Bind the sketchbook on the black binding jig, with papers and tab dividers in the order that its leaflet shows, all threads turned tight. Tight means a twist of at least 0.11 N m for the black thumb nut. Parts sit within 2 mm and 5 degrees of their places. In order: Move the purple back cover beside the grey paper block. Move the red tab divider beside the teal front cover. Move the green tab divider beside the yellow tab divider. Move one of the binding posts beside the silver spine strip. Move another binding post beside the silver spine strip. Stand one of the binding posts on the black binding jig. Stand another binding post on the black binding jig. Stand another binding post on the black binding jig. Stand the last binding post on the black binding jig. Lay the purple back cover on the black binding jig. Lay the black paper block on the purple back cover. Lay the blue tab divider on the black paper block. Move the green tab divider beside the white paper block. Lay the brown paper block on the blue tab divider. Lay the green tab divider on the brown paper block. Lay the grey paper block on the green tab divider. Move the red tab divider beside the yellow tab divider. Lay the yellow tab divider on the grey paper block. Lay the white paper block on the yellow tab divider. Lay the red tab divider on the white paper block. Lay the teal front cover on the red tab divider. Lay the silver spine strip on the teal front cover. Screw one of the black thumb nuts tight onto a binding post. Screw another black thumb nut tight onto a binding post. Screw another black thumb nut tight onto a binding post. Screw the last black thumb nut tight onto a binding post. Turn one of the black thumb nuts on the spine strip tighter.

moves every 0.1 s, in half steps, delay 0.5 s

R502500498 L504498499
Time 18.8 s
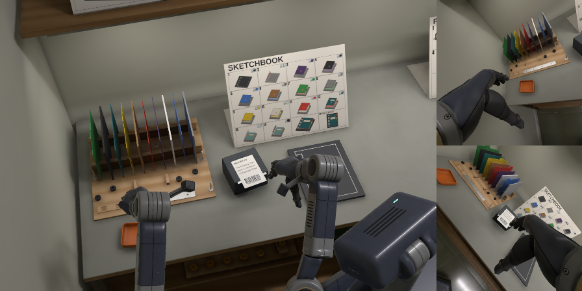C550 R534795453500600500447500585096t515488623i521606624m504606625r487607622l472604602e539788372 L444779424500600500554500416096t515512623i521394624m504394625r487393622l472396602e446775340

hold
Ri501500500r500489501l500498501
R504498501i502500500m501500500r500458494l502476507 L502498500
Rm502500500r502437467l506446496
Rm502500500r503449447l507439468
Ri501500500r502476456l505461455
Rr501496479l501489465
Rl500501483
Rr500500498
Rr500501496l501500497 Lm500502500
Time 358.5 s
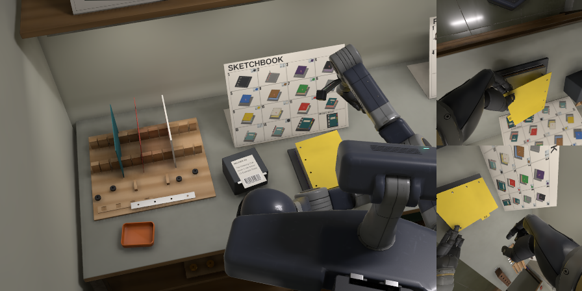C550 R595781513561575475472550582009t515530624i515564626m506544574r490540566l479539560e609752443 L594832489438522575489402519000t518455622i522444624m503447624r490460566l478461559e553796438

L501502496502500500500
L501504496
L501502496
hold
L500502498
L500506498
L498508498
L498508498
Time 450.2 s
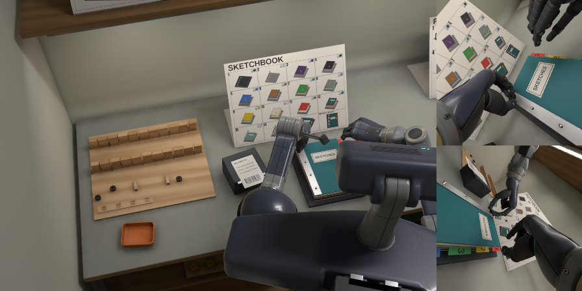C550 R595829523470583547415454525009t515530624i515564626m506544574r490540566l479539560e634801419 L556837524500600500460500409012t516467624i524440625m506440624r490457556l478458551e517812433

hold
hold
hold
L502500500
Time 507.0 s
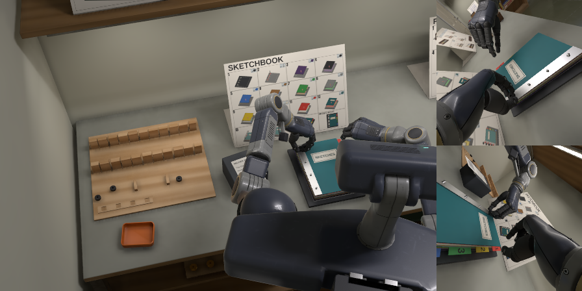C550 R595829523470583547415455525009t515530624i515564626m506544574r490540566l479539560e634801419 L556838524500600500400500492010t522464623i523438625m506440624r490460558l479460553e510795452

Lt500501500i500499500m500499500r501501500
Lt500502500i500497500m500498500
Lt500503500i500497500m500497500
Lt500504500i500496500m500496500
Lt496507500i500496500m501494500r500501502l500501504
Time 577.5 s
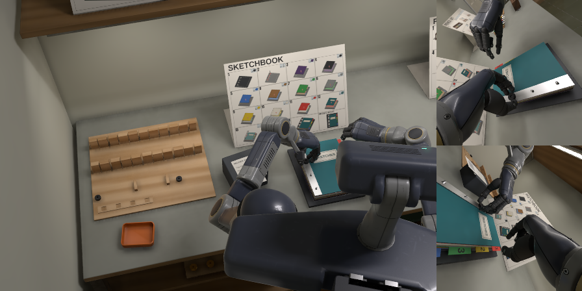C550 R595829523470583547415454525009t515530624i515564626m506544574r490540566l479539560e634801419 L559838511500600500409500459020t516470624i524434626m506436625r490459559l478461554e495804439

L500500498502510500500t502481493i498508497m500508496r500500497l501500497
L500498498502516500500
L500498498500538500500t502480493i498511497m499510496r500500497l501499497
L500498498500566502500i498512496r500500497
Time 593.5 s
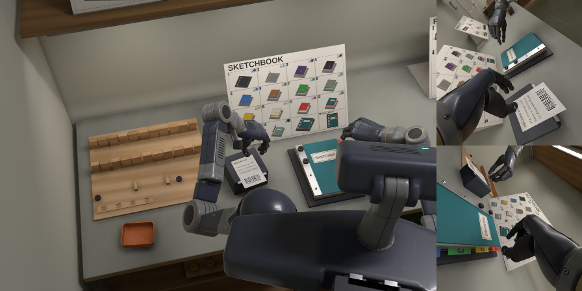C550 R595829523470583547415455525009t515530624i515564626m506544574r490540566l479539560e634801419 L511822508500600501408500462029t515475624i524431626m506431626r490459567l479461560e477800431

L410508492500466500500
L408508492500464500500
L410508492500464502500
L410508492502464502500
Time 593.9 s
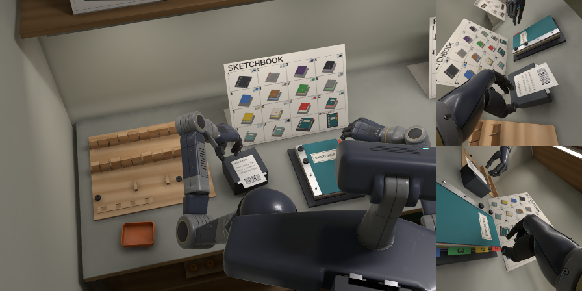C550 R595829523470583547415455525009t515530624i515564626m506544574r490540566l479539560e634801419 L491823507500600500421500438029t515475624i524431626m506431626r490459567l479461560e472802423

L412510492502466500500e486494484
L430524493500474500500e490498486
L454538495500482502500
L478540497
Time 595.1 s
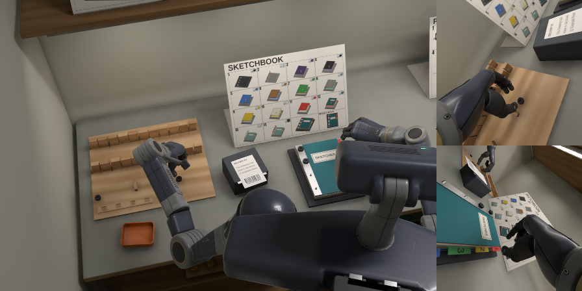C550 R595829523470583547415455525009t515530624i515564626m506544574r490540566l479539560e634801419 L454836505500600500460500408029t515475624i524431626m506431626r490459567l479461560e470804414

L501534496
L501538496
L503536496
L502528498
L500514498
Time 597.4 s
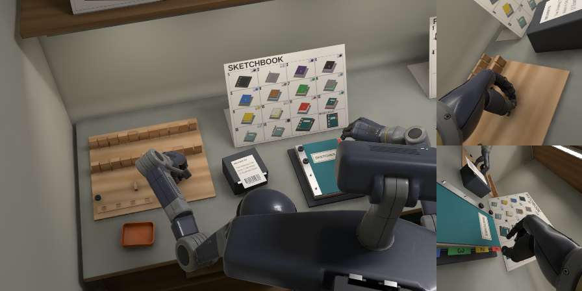C550 R595829523470583547415455525009t515530624i515564626m506544574r490540566l479539560e634801419 L454847504500600500460500408013t515468624i524440626m506440625r490459564l479461557e473807413

L502492498t501490497m499505498r499500497l500500498
L502478498t501489497i499505498l500500498
L500456498m500505498r500499498l500499498
L501434496
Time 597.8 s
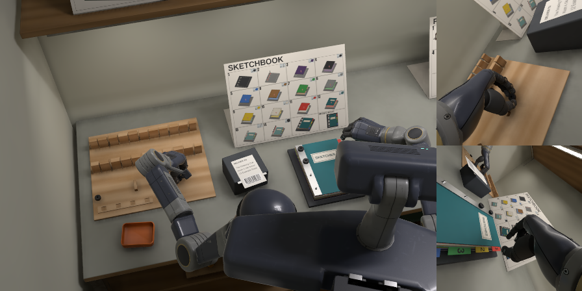C550 R595829523470583547415455525009t515530624i515564626m506544574r490540566l479539560e634801419 L454847504500600500460500408013t515468624i524441626m507440625r491459560l479459554e473807413

L511424496l500499499e481482505
L525420496r499499499e483484505
L549434496e495496503
L576458494
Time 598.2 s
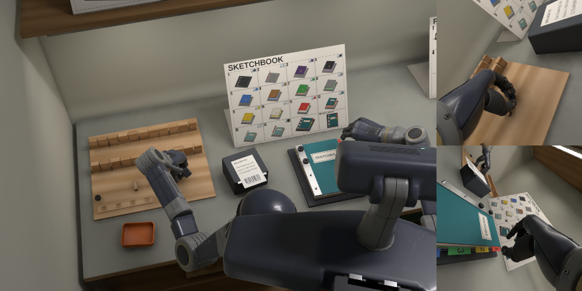C550 R595829523470583547415455525009t515530624i515564626m506544574r490540566l479539560e634801419 L454843504500600500460500408012t515468624i524441625m506440625r490459557l479459552e472806413

L594476493t501488497i498506499r500499499
L601482492500502500500
L603484492i498507498
L601484492r500499500
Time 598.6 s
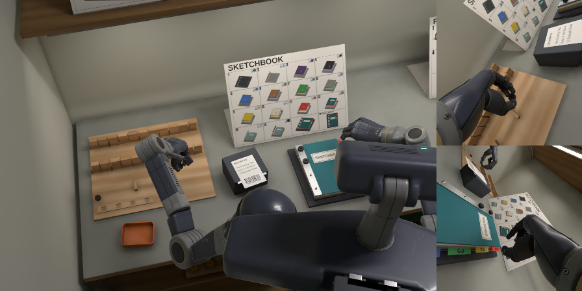C550 R595829523470583547415455525009t515530624i515564626m506544574r490540566l479539560e634801419 L459827504500600500460500408012t515468624i524441625m506440625r490458556l478458551e470804414

L601486492
L603486492e519508509
L602486494
L600490494
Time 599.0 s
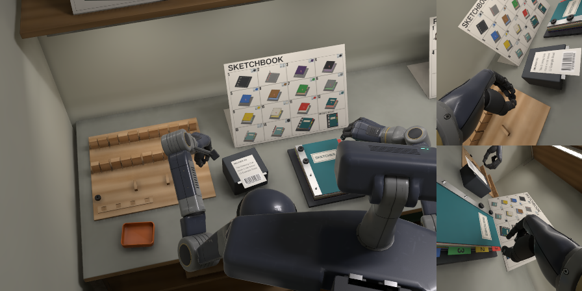C550 R595829523470583547415455525009t515530624i515564626m506544574r490540566l479539560e634801419 L481823503500600501460500409012t515468624i524441626m506440625r490457556l478458551e476809413

L601494492
L603498492
L603500492
L601504492e520498525
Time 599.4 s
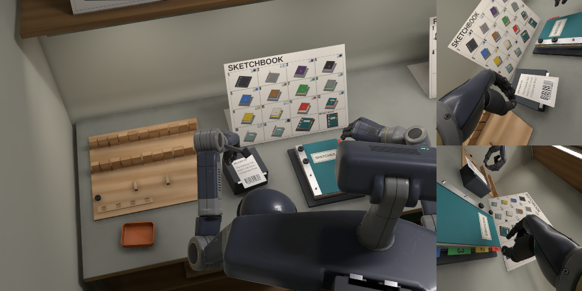C550 R595829523470583547415455525009t515530624i515564626m506544574r490540566l479539560e634801419 L503820501500600500459500409012t515468624i524441626m506440625r490457556l478458551e481811415

L601508492e520496527
L601510492
L601512492
L599512491
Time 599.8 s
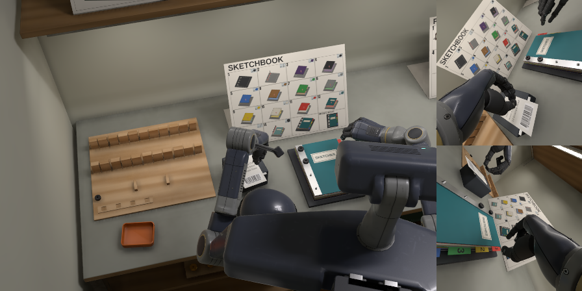C550 R595829523470583547415455525009t515530624i515564626m506544574r490540566l479539560e634801419 L525820500500600500459500409012t515468624i524441626m506440625r490457556l478458551e487813419

L586518493
L564526494
L537530496
L515530496
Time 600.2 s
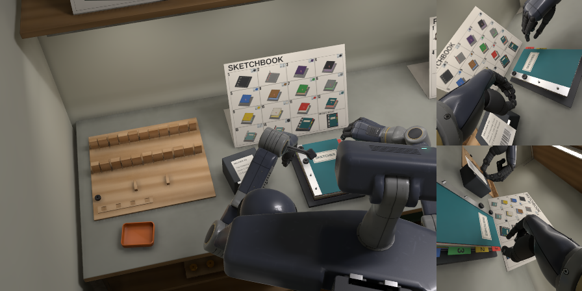C550 R595829523470583547415455525009t515530624i515564626m506544574r490540566l479539560e634801419 L547822498500600500459500409012t515468624i524441626m506440625r490457556l478458551e493812425

L502522498e497504491
hold
hold
hold
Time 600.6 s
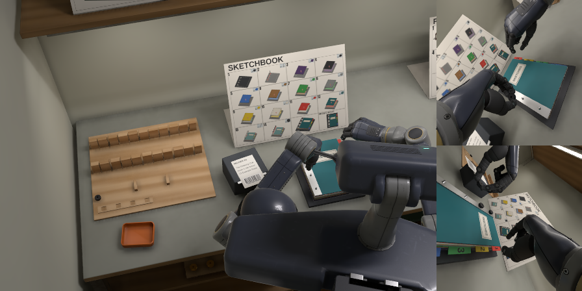C550 R595829523470583547415454525009t515530624i515564626m506544574r490540566l479539560e634801419 L562827498499600500459500409012t515468624i524441626m506440625r490457556l478458551e498812428

hold
hold
L501508496
L501518496
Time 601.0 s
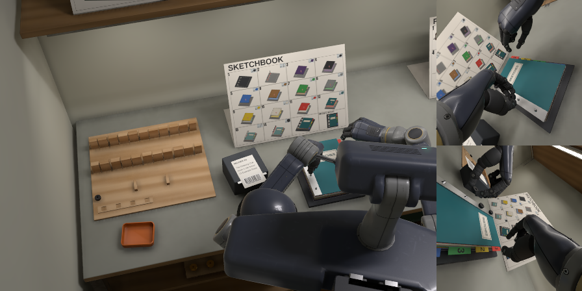C550 R595829523470583547415454525009t515530624i515564626m506544574r490540566l479539560e634801419 L562830498500600500459500409012t515468624i524441626m506440625r490457556l478458551e498813427

L501522496
L500520498
L500512498
hold
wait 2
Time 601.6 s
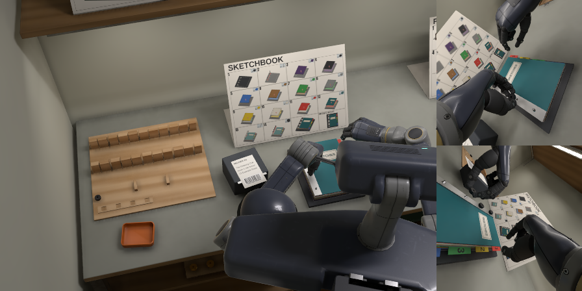C550 R595829523470583547415454525009t515530624i515564626m506544574r490540566l479539560e634801419 L562834497500600500459500409012t515468624i524441626m506440625r490457556l478458551e498814425

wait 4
L500500500
hold
L500500500
L500502498
L500504498
L500506498
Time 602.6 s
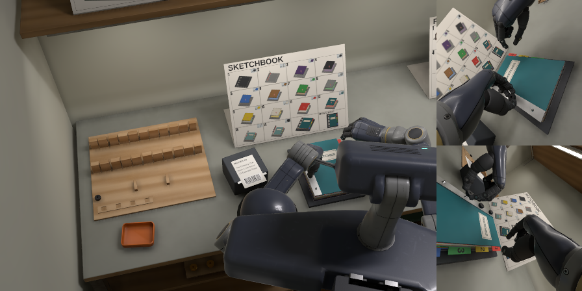C550 R595829523470583547415454525009t515530624i515564626m506544574r490540566l479539560e634801419 L562835497500600500459500409012t515468624i524441626m506440625r490457556l478458551e499814424

L498506498
hold
L500500498
hold
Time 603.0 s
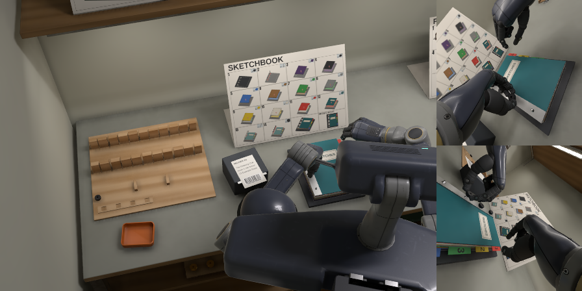C550 R595829523470583547415454525009t515530624i515564626m506544574r490540566l479539560e634801419 L563836498500600500459500409012t515468624i524441626m506440625r490457556l478458551e499814424

hold
hold
L500500498500512500500
L501500496500528500500
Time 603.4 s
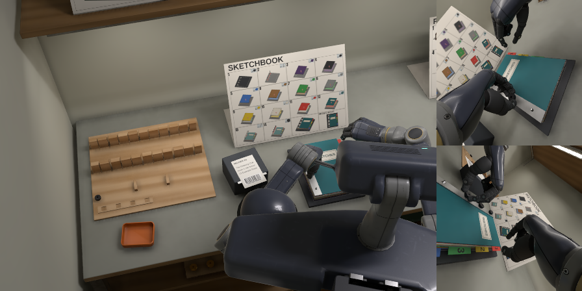C550 R595829523470583547415454525009t515530624i515564626m506544574r490540566l479539560e634801419 L562837498500600500459500409012t515468624i523441626m506440625r490457556l478458551e499815423

L499500496500556500500
L499500496500582500500
L498500498500594500500
L498500498500596500500
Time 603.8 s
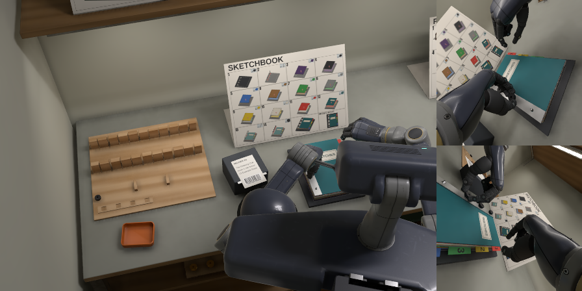C550 R595829523470583547415454525009t515530624i515564626m506544574r490540566l479539560e634801419 L562837498500600500456500410012t515468624i523441626m506440625r490457556l478458551e498815423

L498500498500596500500
L498500498498596500500
L498500498498598500500e516436579
L498500498500598500500
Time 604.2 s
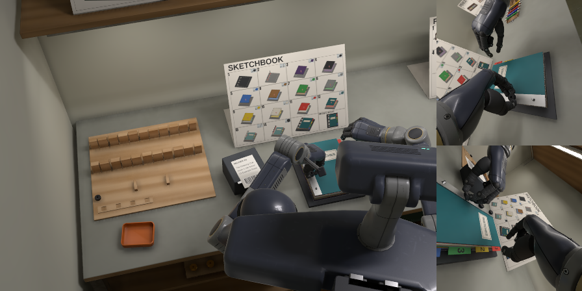C550 R595829523470583547415454525009t515530624i515564626m506544574r490540566l479539560e634801419 L562837497499600501415500447012t515468624i523441626m506441625r490457556l478458551e492810429

L498498498500596500500
L498498498500590500500
L498498498500556500500
hold
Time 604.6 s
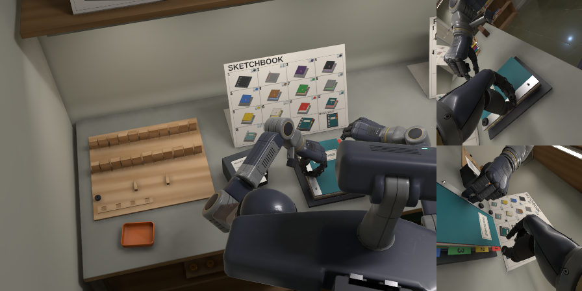C550 R595829523470583547415455525009t515530624i515564626m506544574r490540566l479539560e634801419 L562837497500600500401500517012t515468624i523441626m506441625r490457556l478458551e492798445

hold
hold
L500500500500494500500t500491497i499505498m500504498
L502502500500482500500t500497499i500502499m500501499
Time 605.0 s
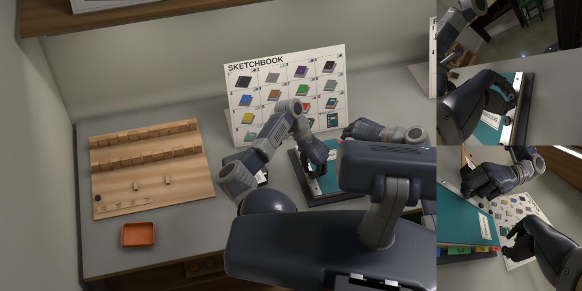C550 R595829523470583547415454525009t515530624i515564626m506544574r490540566l479539560e634801419 L562837498500600500429500570012t515468624i523441626m506441625r490457556l478458551e502787456

L500502500502448500500t500501500i500499500m500499500
L498502498502414500500t501502500i500498500m500498500e442550444
L496502497500398500500t501503500i500496500m500497500
L498500498500396500500t501504500i500496500m500497500
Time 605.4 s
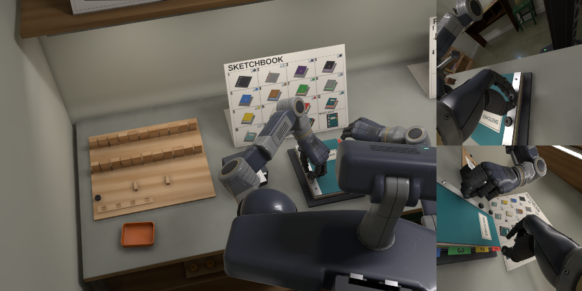C550 R595829523470583547415455525009t515530624i515564626m506544574r490540566l479539560e634801419 L562837498500600500428500569012t515468624i523441626m506440625r490457556l478458551e503787456

L501498496502396498500t500502500m500497500
L503498496502396498500i499498500
L503498496500396500500i499500500
L503498496500396500500m500501500
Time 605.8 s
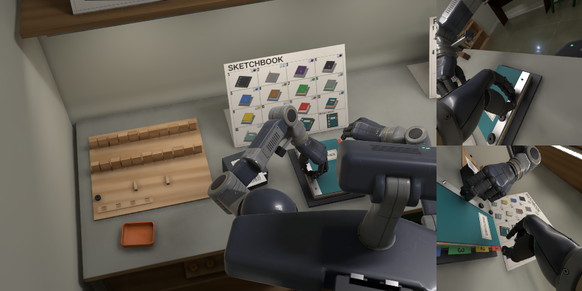C550 R595829523470583547415454525009t515530624i515564626m506544574r490540566l479539560e634801419 L562838498499600500402499521018t515470624i524439626m506437625r490457556l478458551e492797446

L503498496500394500500i500499500m500501500r500502502l500501502
L502500498500394500500e545522485
L502500498502396502500r500501502
L502500498502396502500m500499500r500500502l501502503
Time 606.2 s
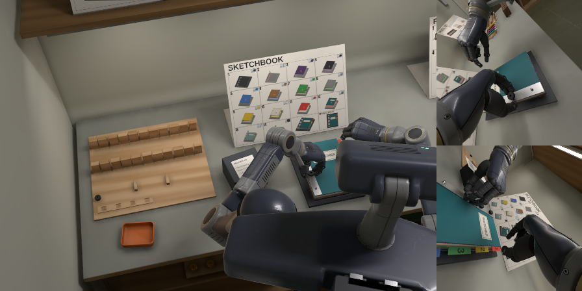C550 R595829523470583547415454525009t515530624i515564626m506544574r490540566l479539560e634801419 L562838497499600500416499445023t515472624i523435626m506434625r490457556l478458551e491809429

L500502498500394502500r500501506l501502503e557486550
L500500498500402502500i501500500l501501505
L502498498500440502500r500500504
L503498496500478502500r500500502l500499503
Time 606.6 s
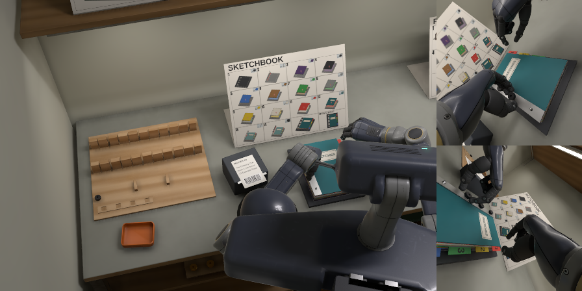C550 R595829523470583547415454525009t515530624i515564626m506544574r490540566l479539560e634801419 L562837497500600500481500402023t515472624i523434626m506435625r490459558l478459553e501815424

Lr500500502l500500502
hold
hold
hold
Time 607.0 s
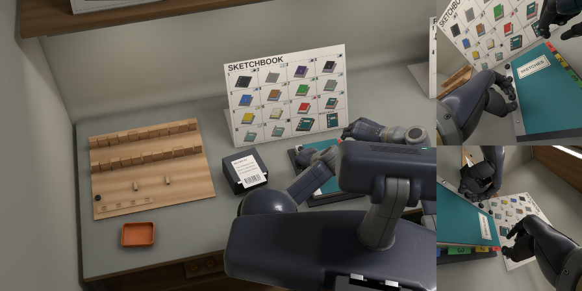C550 R595829523470583547415454525009t515530624i515564626m506544574r490540566l479539560e634801419 L562838498500600501545500410023t515472624i524434626m506434625r490459564l479461557e511812432

L500500498
hold
L498500498
hold
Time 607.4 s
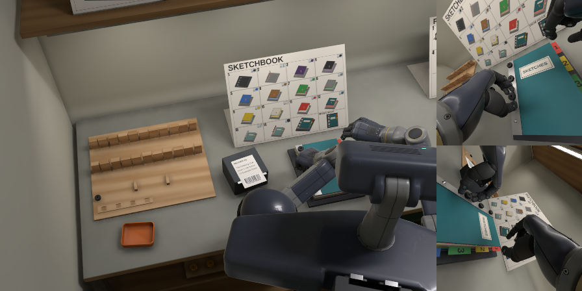C550 R595829523470583547415454525009t515530624i515564626m506544574r490540566l479539560e634801419 L562838497500600500546501411023t515472624i524434626m506434625r490459566l478461559e512812433

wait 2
L500500498500504500500t500495500i500506500m500505500
L500500498500510500500
L500498498500514500500m500505500
L498498498500518500500t499500500m500501500
L498498498500526500500t500495499i499504499m500502499l500500499
L500498498500538500500t501490497i499506498m500504498r500500497l501500497
L500500498500566500500m500504498e458508471
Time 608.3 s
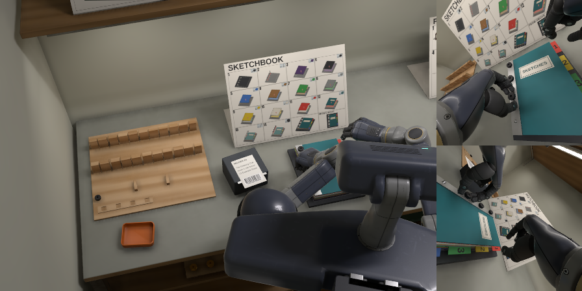C550 R595829523470583547415454525009t515530624i515564626m506544574r490540566l479539560e634801419 L562838497500600500544500410019t515470624i524437626m506437625r490459566l478461559e511812432

L498500498500594500500i499506498r500500497
L496498497500606500500t500489497i498508498m500505498r500500497l501499498
L498498498500608500500t500488496i498509497l501499498e446488497
L498498498500610498500r500500497l500500498
